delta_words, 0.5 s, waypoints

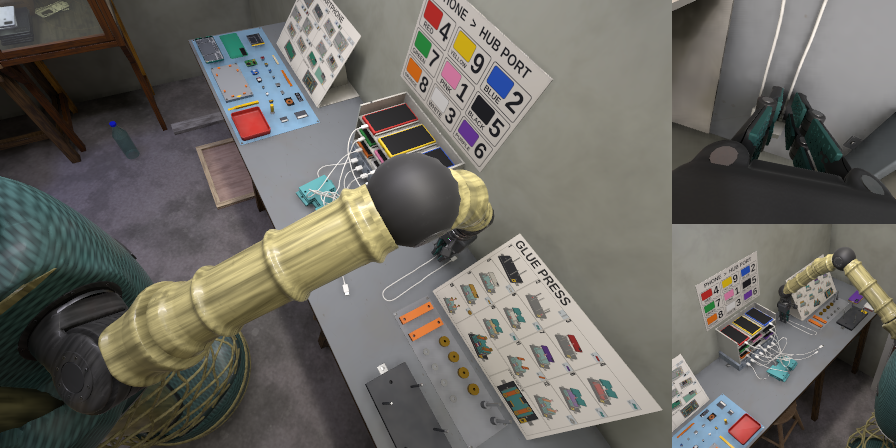R 422 911 420, 4 100 2, -58 0 81, 15. Base. Camera 943, 9 87 48, 100 -10 0

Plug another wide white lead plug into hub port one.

R left 92 up 81 near 13 cw 1 close 7 B500500500
